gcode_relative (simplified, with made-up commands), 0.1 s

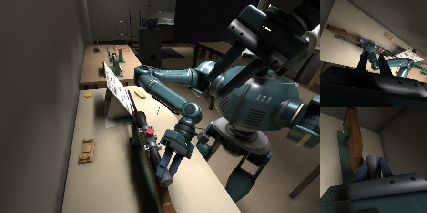R 515 -16 215, 78 26 -57, 63 -27 73, 35. L 453 32 509, 31 -41 -86, -22 -91 35, 30. Base. Camera 727 153 629, -59 -59 -55, -74 67 7

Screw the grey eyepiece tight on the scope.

T1 G91 G1 X0.3 Y-0.1 Z0.3 A-0.4 B-1.7 C0.0 S0.0
